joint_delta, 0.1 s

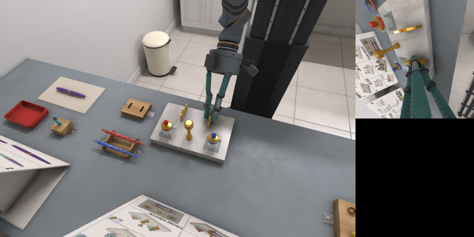R joints 89 -91 95 122 28 -94 88, 432 -145 50, 67 2 -74, -63 -52 -58, 20. Torso joints 980. Camera 828 -68 571, -54 -27 -80, -37 93 -6

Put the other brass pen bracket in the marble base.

R499501498502499501499506
